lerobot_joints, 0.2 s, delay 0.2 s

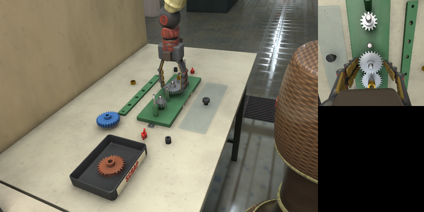R joints -4 35 33 86 0 26 -97, 608 43 61, 0 0 -100, 98 18 0, 81. Torso joints 351. Base. Camera 83 808 571, 52 -65 -55, -81 -58 -8
{"j1.pos": -4.1, "j2.pos": 34.8, "j3.pos": 32.8, "j4.pos": 85.7, "j5.pos": 0.3, "j6.pos": 26.1, "j7.pos": -96.7, "grip.pos": 62, "t1.pos": 350.9, "forward.pos": 0.0, "left.pos": 0.0, "turn_left.pos": 0.0}

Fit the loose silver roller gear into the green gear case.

{"j1.pos": -4.1, "j2.pos": 36.3, "j3.pos": 33.2, "j4.pos": 84.9, "j5.pos": 0.4, "j6.pos": 25.1, "j7.pos": -96.8, "grip.pos": 55, "t1.pos": 351.0, "forward.pos": 0.2, "left.pos": 0.0, "turn_left.pos": 0.0}
